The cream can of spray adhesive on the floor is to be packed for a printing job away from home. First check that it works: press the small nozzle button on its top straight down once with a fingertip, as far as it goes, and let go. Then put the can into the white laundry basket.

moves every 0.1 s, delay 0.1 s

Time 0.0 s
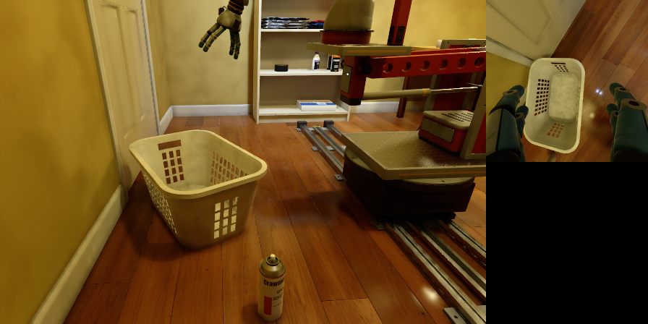C524 R475515556459590516575523562126t518426647i518574647m482574647r482426647e529369536

hold
Rt500508503i500496502m500496502r500504502
Rt500537510i500481507m500481507r500519507
Rt500569507i500458510m500458510r500542510
Rt500590489i500447507m500447507r500553507
Rt500577476i500452502m500452502r500548502
Rt500544479i500470499m500470499r500530499
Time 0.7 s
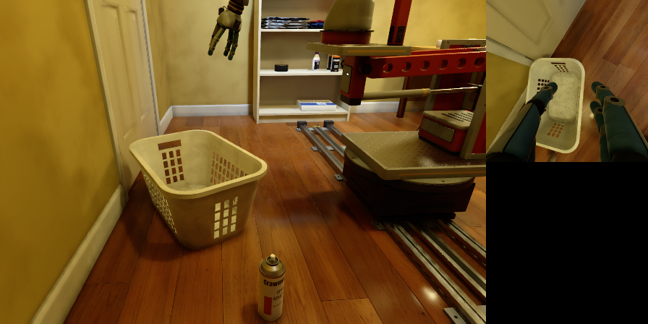C524 R475515556459590516575523562029t518493655i518539657m482539657r482461657e529369536

Rt500520487i500490499m500493500r500507500
Rt499516488i500481497m500498499r500502499
Rt494504495i500471488m500495492r500505492
Rt489490501i500474474m500491474r500509474
Rt485481501i500482457m500498459r500502459
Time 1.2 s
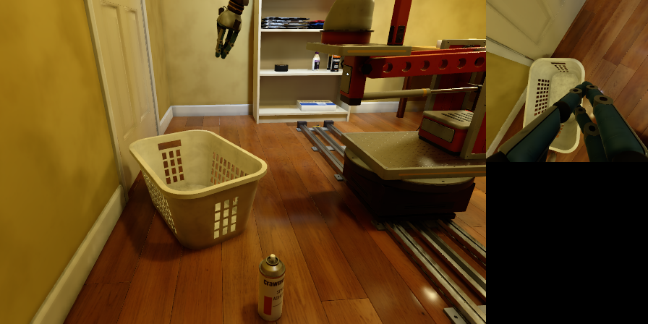C524 R475515556459590516575523562000t517522644i518529657m482510654r482490654e529369536

Rt487479502i500484459m500503463r500497463
Rt494487501i500494472m500505475r500495475
Rt497493500i500504493m500502492r500498492
Ri500504497m500503497r500497497
Rt499499500i500502497m500502498r500498498
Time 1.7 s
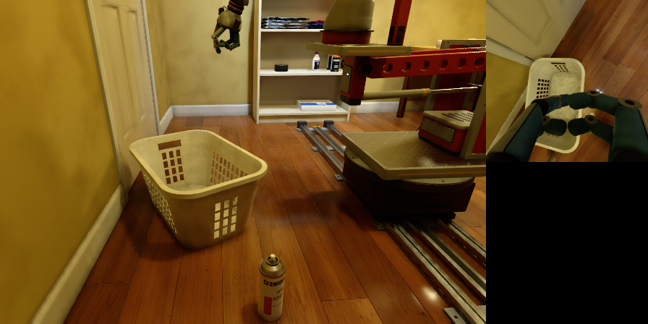C524 R475515556459590516575523562000t501500646i518510612m482510610r482490610e529369536

R498503495500498501500t500500501m500501498
R494507486501496501500t500501501
R491512475502494504500t500499502
R488516466503491509500t500501500i500499499
R489519463504489513500t500501500
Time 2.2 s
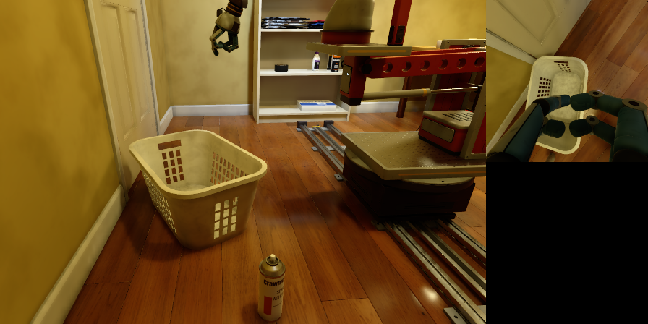C524 R473518551457589515571524566000t500499647i518512609m482511609r482489608e526371534

R490519462505489515500
R491518463504490517500
R493518464503490517500
R494519463502490517500
R495520460501489517500
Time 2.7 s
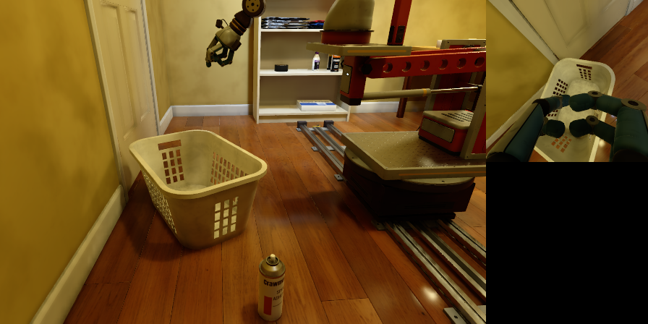C524 R467526532433574511550534580000t500500647i518511608m482511609r482488608e507386524

R495521455500488515500
R496522451500488511500
R498522449500487506500
R500523449499487502500
R502522449499487501500
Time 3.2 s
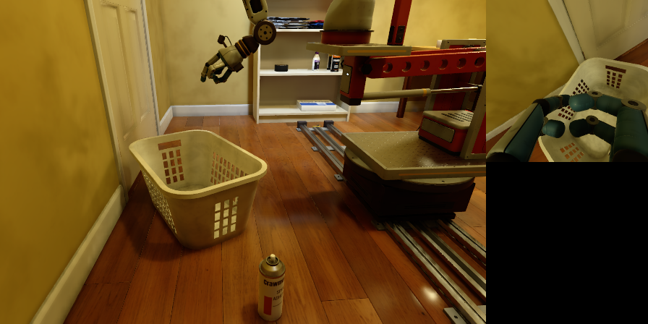C524 R465537508419558496525541588000t500500647i518511608m482511609r482488608e491410507

R504523449500487500500
R507522449500488500500
R510522449500488500500
R512522450499487500500
R513522451499487500500
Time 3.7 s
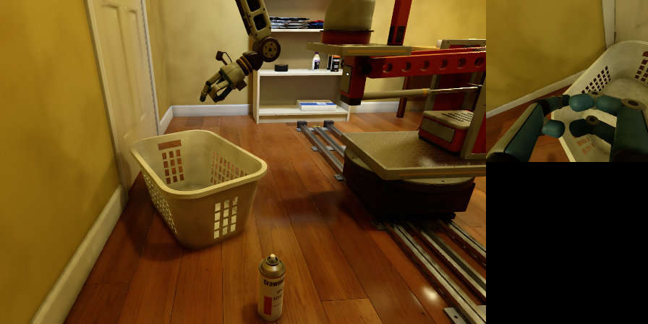C524 R468548481421557478505541591000t500500647i518511608m482511609r482488608e490422485

R516522451500488499500
R518522451500488499500
R520522452500488500500
R522522454499487500500
R524522454499487500500
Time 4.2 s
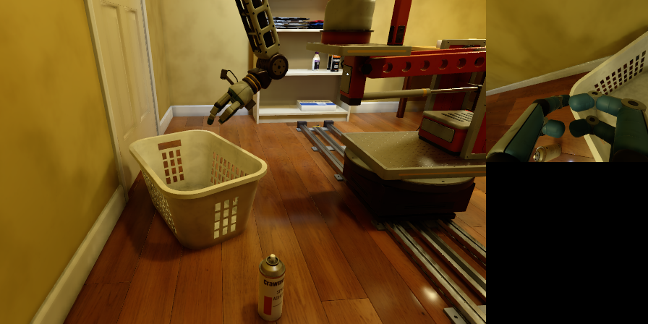C524 R476560455428558462486542590000t500500647i518511608m482511609r482488608e496434464

R526522456500488500500
R529522456500488500500
R530521458500488499500
R531522459500488499500
R533522461500488499500
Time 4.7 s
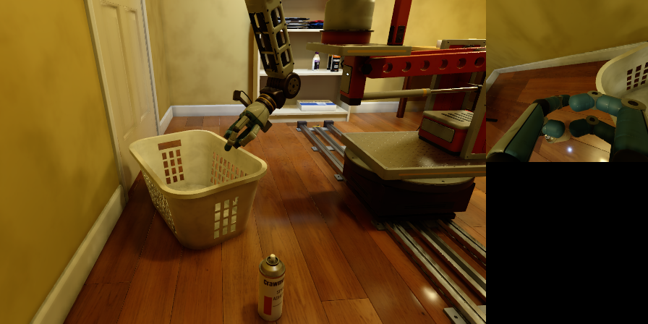C524 R490571432438557447467542584000t500500647i518511608m482511609r482488608e508445446

R534525463502488497500
R534526465506488494500
R533526467510489492500
R531527471513491490500
R529529475514492489500
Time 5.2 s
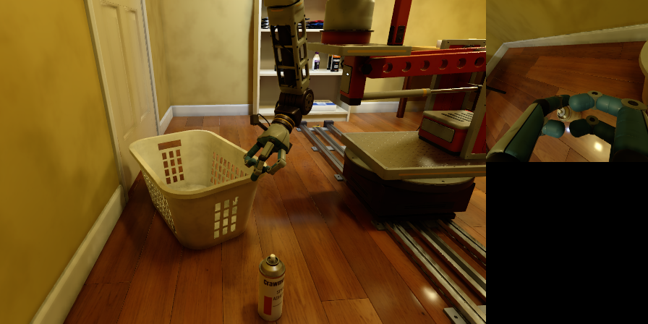C524 R507584413454565440453539579000t500500647i518511608m482511609r482488608e523452431

R527533478515492489500
R524538481514492491500
R520541485512494493500
R513538491508496495500
R507529495504498497500
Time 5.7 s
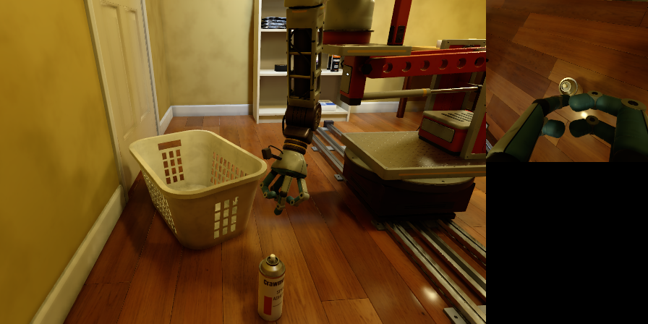C524 R521603402473584453448528581000t500500647i518511608m482511609r482488608e534456424

R503519498
R501509499
R500503500
hold
hold
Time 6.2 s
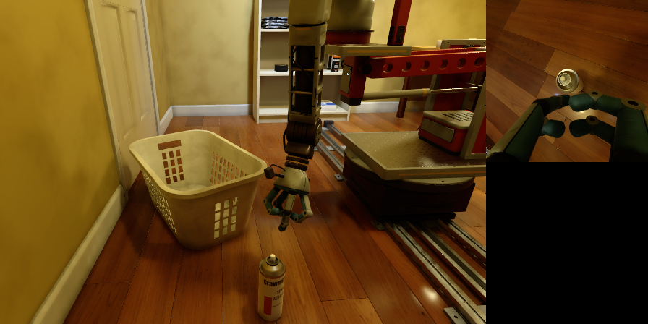C524 R523612401476586456447527581000t500500647i518511608m482511609r482488608e536463423

R499500499
R496501493
R492502485
R488504477
R486508474
R489516480
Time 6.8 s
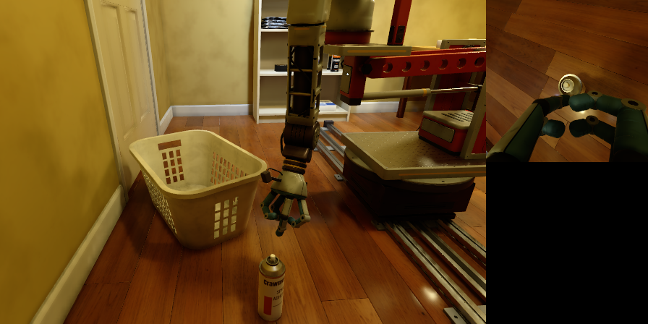C524 R520613395476586456447527581000t500500647i518511608m482511609r482488608e536464423

R494522490
R498520497
R499513499
R500508499
R501508501
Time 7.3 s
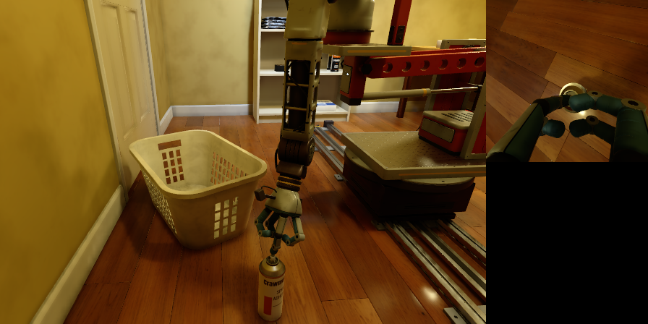C524 R516621390476586456447527581000t500500647i518511608m482511609r482488608e536473424

R501508501
R501510501
R501511502
R501513503
R501514503
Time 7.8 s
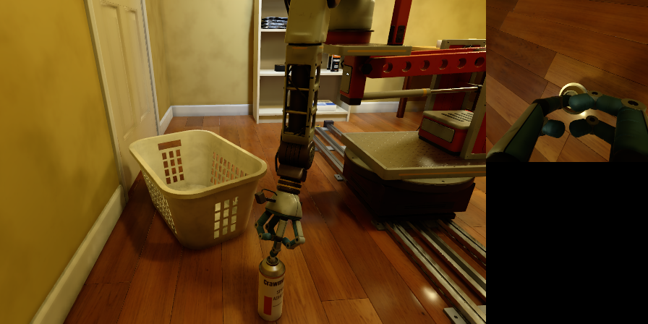C524 R517622389476586455447527580000t500501646i518511608m482511609r482488608e536475424

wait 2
Rt500498503
R500512504
R500507503
R500502502t500497503
R500497501501498502500
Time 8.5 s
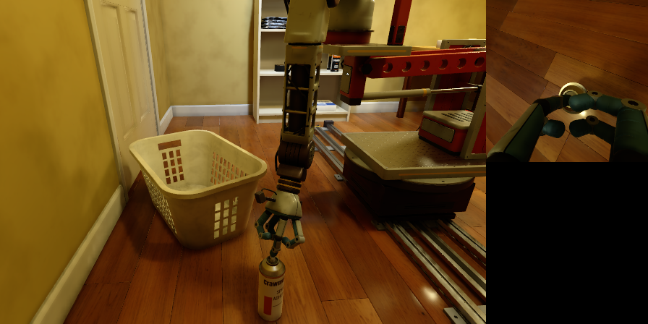C524 R517622390476586455447527581000t500501647i518511608m482511609r482488608e536474424

R500492500500496504500
R500489500498494507500
R500487500497491510500t500501499
R501487501497489512500t500501498
R500488501497490512500
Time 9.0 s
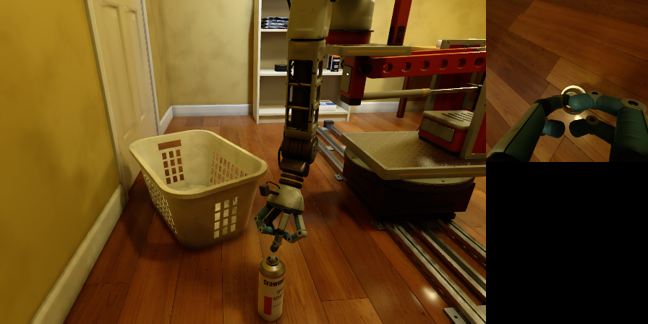C524 R517617390472582451436522574000t500499648i518511608m482511609r482488608e537472424

R500490501497492509500
R500493500498494507500
R500496500
hold
hold
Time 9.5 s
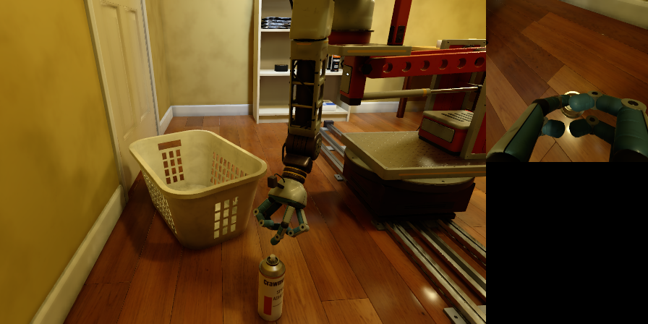C524 R517613390467577445427516566000t500500647i518511608m482511609r482488608e537471423

hold
Rt501497502i500501504m500501504r500500504
Rt504479507i500509521m500510521r500491521
Rt510456507i500533537m500533537r500467537
Rt514440500i500549533m500550533r500450533
Rt512453495i500552516m500552516r500448516
Ri500533502
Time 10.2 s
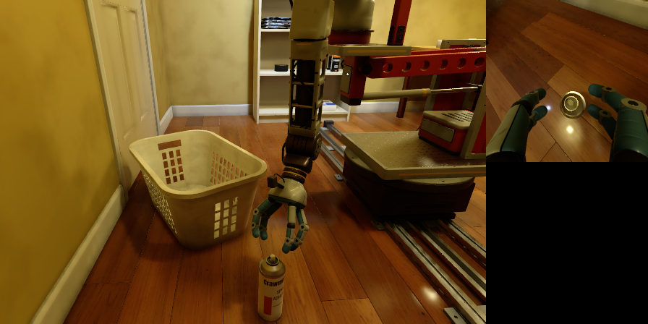C524 R517613390467577445427516566087t512447653i518550648m482551648r482449648e537471423

Rt505486495m500515498r500485498
Ri500505499
hold
R500503500500498501500t500503500i500496500m500497500r500503500
R500509500499496503500t500507500i500492500m500493500r500507500
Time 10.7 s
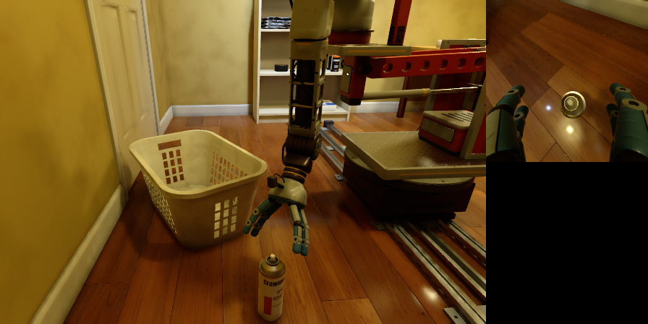C524 R517613390467577445426516566126t519427647i518574647m482574647r482427647e537471423

R500518500498494506500t500510500i500490500m500491500r500509500
R501526501497492509500t500510499i500490499m500490499r500510499
R501531501497490512500t500508499i500490499m500490499r500510499
R501534502496489513500t500506500i500489500m500490500r500510500
R500536501497491511500t500505500i500495500m500490500r500505500
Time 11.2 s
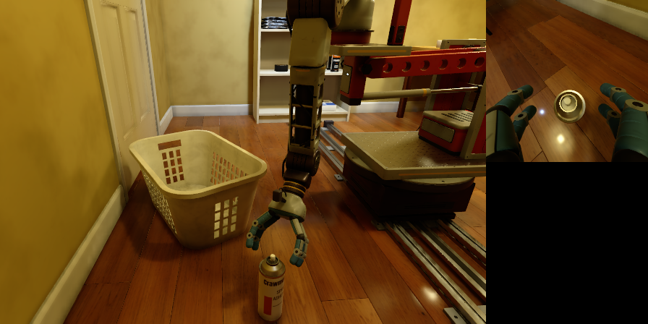C524 R517624390464570438417506555100t518441646i518558646m482558647r482442647e538484426

R500538501498494507500t500506500i500494500m500495500r500505500
R500534500499496504500t500506500m500496500r500505500
R501527501t500499500i500493500m500495500r500507500
R500517500t500508501i500481500m500481500r500519500
R500508500t500499500i500500501m500499500r500501500
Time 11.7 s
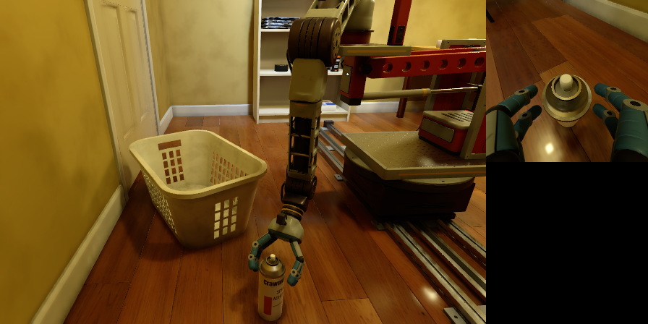C524 R517641390463564433412500547086t518447647i518548646m482549647r482451647e541505433

Rt500501500i500502500m500502500r500499500
Rt500499500i500509500m500509500r500491500
Rt500501500
Rt500504500i500496500m500496500r500505500
Rt500507500i500496500m500496500r500504500
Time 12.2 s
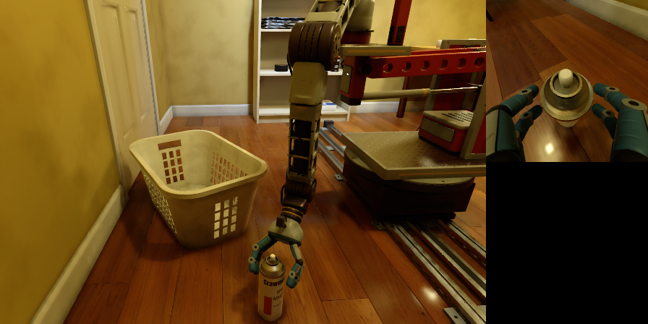C524 R517642390464564433412500547083t518450647i518549647m482549647r482451647e541507434

Ri500496500r500504500
Ri500496500m500496500r500505500
Ri500495500m500496500
Rt500502500m500496500r500505500
Rt500504500i500495500m500495500r500505500
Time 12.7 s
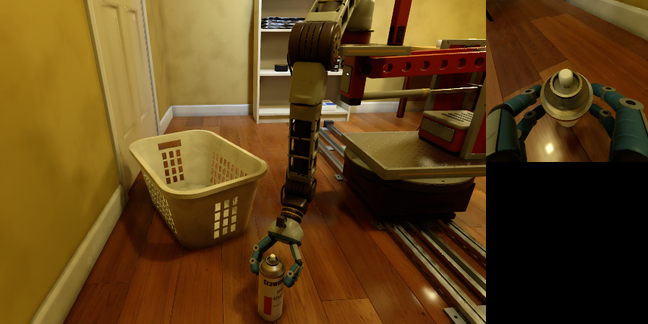C524 R517642390464564433412500548070t518456647i518542647m482542647r482458647e541507434

Rt500504500i500495500m500495500r500505500
Rt500505500i500495500m500495500r500505500
Rt500505500i500500499m500500499r500500499
Rt500501500
Rt500509499i500486498m500486498r500514498
Rt500518496i500471494m500471494r500528494
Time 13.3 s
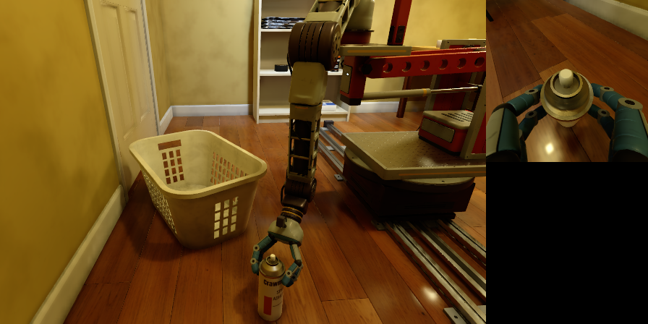C524 R517642390464564433412500547062t518461647i518539646m482539646r482461646e541507434

Rt500526493i500462489m500462489r500537489
R500496500m500464489
R500488500
R500476500
R499466500499501500500
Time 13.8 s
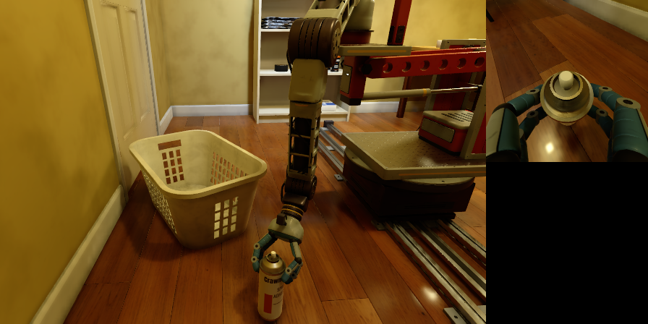C524 R517639390464565433412500548057t519464646i518537646m482536646r482464646e541505433

R498456503499503500500
R495449506500506500500
R493445510500508500500
R491446513500509500500
R490446516500509500500
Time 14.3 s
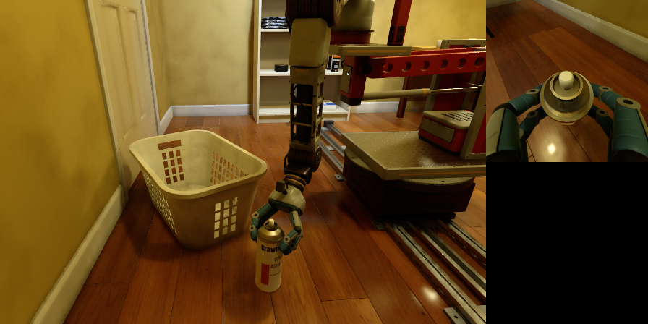C524 R515615393458564436416500555057t519464646i518537646m482536646r482464646e538483426

R489447517500509500500
R488447518500509500500
R488448518501510500500
R487449520501510500500
R485452524500511500500
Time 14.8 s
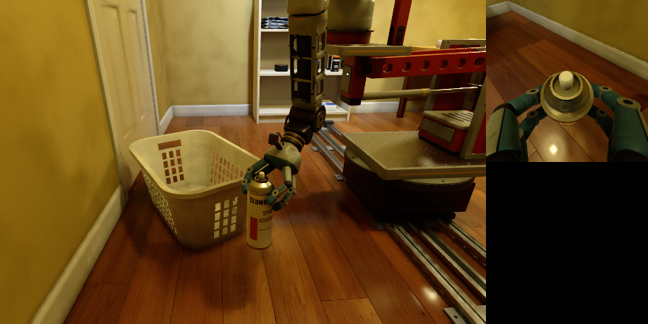C524 R509588403449565444426500568057t519464646i518537646m482536646r482464646e534457424

R481456529500511500500
R478461533500512500500
R476467537500513500500
R474473540500513500500
R473480543500513500500
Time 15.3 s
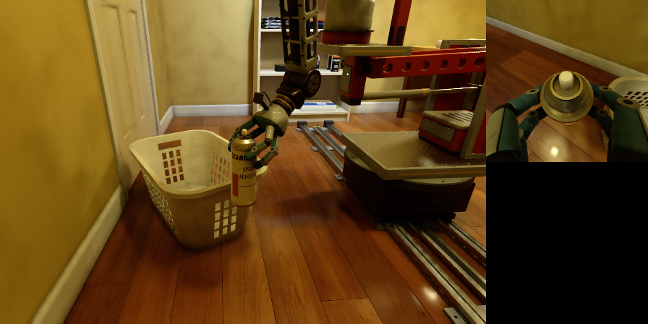C524 R498568420439565456442501582057t519464646i518537646m482536646r482464646e527436431

R471486545501514500500
R471492546501515500500
R470496546500514500500
R470499546500514500500
R470499547500514500500
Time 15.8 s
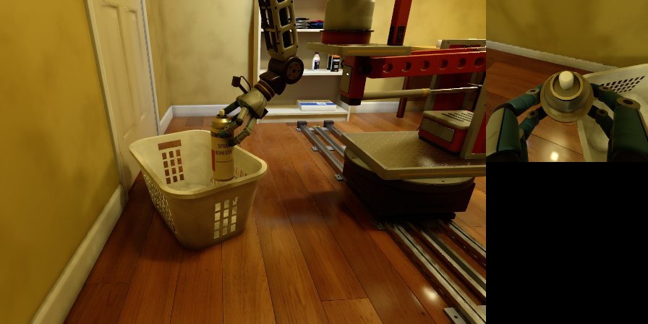C524 R483563444430566472463501593057t519464646i518537646m482536646r482464646e513430444

R471499547501514500500
R470499547501515500500
R470499546500515500500
R470499546500514500500
R470499547500514500500
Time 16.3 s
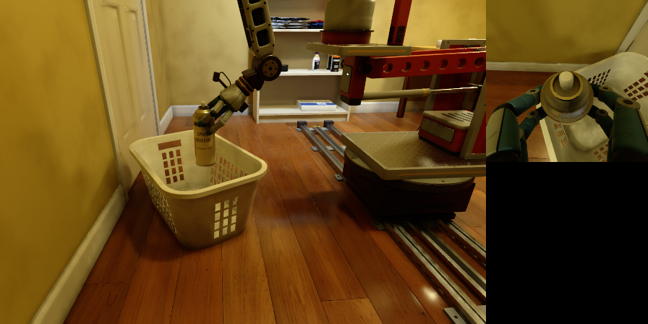C524 R467563468426566491488500599057t519464646i518537646m482536646r482464646e499429462

R470499546500514500500
R470499546500514500500
R470499546500514500500
R470499547500514500500
R470499547501515500500
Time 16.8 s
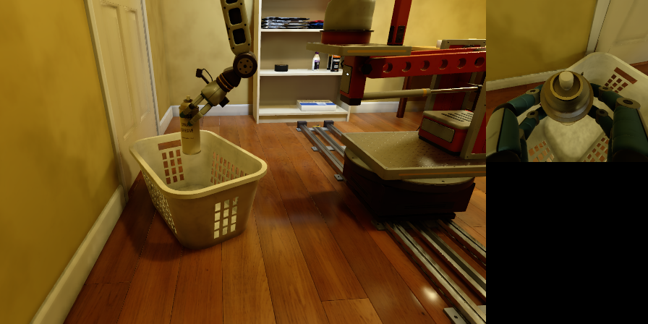C524 R452563493426567509513500599057t519464646i518537646m482536646r482464646e490428481

R470498546501514500500
R470498546500514500500
R470499546500514500500
R469500546500514500500
R471504543500514500500
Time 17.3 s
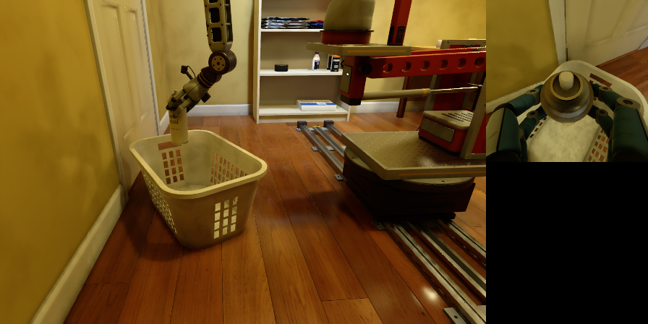C524 R437563517431567527537500593057t519464646i518537646m482536646r482464646e485427499

R475512539500513500500
R482520528500509499500
R490523515
R497517505500501500500
R500508501
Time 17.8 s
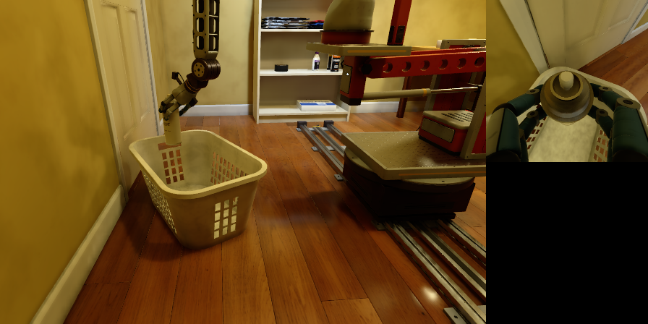C524 R427572533437568537551500586057t519464646i518537646m482536646r482464646e482435509

hold
hold
hold
R500508499
R500519499
R501532500
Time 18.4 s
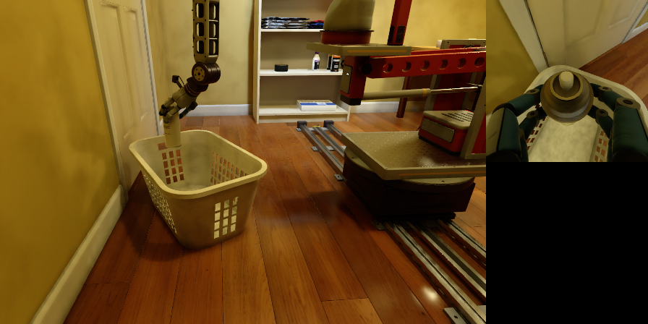C524 R427575533437568538551500586057t519464646i518537646m482536646r482464646e481438509

R501539500
R502547500
R501550499
R501552499
R501551499
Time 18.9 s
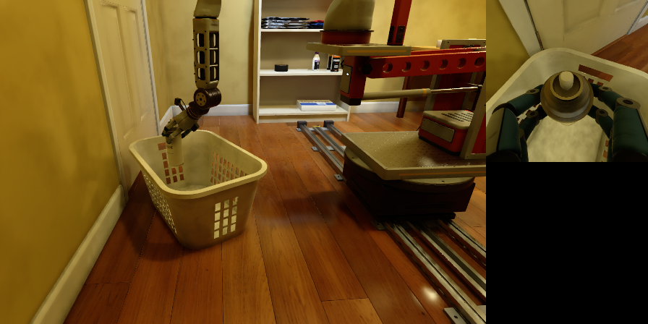C524 R427597533437568538551500586057t519464646i518537646m482536646r482464646e480459509

R501551500
R501551500
R501551500
R501549500
R500544500
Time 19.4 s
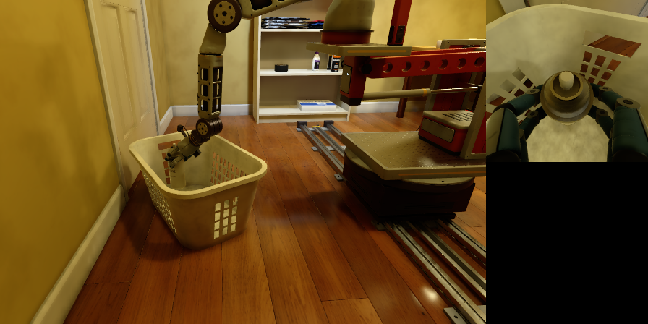C524 R427624533437568538551500586057t519464646i518537646m482536646r482464646e484486509

R501538500
R500527499
R501518499
R500511500
R501509500
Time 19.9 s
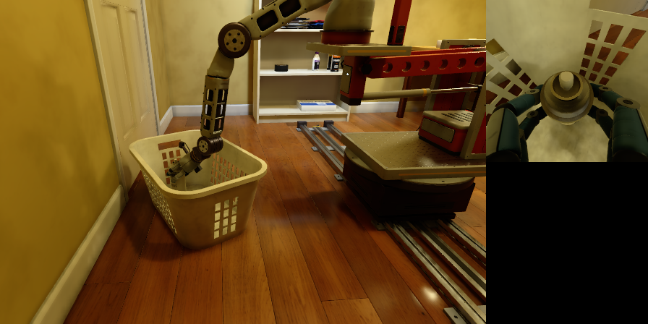C524 R427640533437568538551500586057t519464646i518537646m482536646r482464646e491505510

R500504500
R501503500500500500500
hold
hold
R502504500t500518496i500472494m500473494r500528493
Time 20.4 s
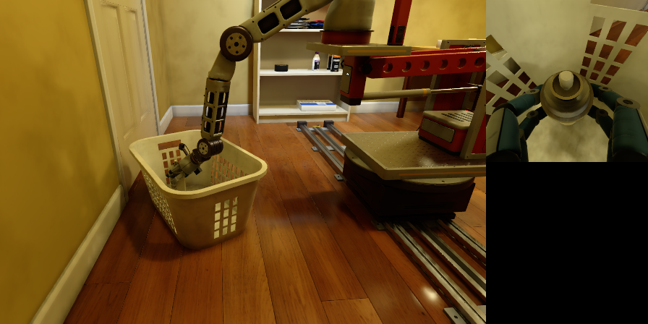C524 R427641532436567538551500586057t519464646i518537646m482536646r482464646e492508510

Rt500506499i500490499m500490499r500510499
Rt500499500i500500501m500500501r500500501
R503503501i500501500m500501500r500499500
hold
Rt499500500i500500499m500501500r500500499
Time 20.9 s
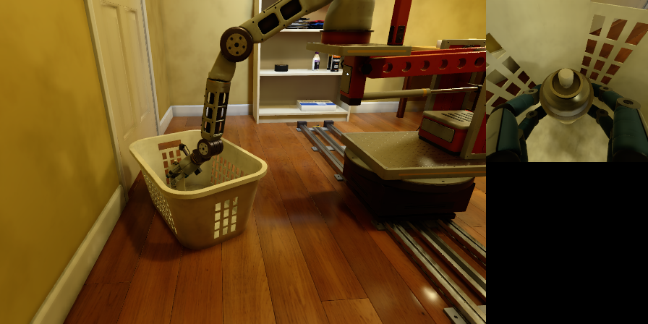C524 R427641533436567538551500586062t519461647i518539647m482538647r482461647e493508510

R501501500t500498500i500502500m500503500r500498500
Rt500494500i500506500m500506500r500494500
Rt500491500i500508500m500507500r500492500
Rt500492500i500506500r500494500
Rt500497500i500502500r500497500
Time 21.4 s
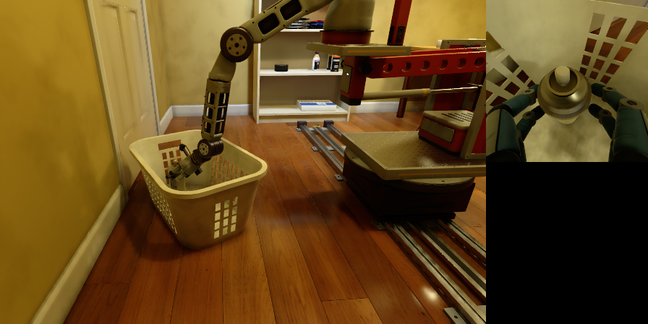C524 R428642533437567538551500586075t519454647i518545647m482544647r482455646e493509510

Rt500501500
R500498500t499500500i500502500m500503500r500498500
R500490500t500496500i500506500m500507500r500494500
R500480499t500492500i500509500m500510500r500491500
R501467499t500490500i500511500m500511500r500489500
